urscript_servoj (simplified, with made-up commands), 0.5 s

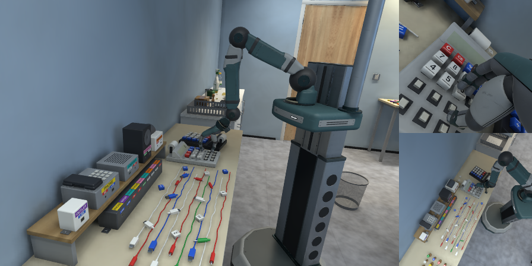R joints 33 55 131 -44 0, 417 -212 859, 1 -1 -100, 84 -54 1, 38, tips 15 21 124, 24 74 127, 6 74 126. Torso joints 775. Base. Camera 846 963 1373, -29 -90 -32, -96 29 5
servoj([0.5723, 0.9624, 2.2867, -0.7666, 0.0033])
rq_move(154)
set_thumb([0.015, 0.021, 0.124])
set_index([0.024, 0.074, 0.127])
set_middle([0.006, 0.074, 0.126])
set_torso([0.775])
set_base([0.000, 0.000, 0.0000])

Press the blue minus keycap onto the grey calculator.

servoj([0.5744, 0.9408, 2.2911, -0.7388, -0.0022])
rq_move(157)
set_index([0.024, 0.073, 0.126])
set_middle([0.006, 0.073, 0.126])
set_base([0.000, 0.000, -0.0003])
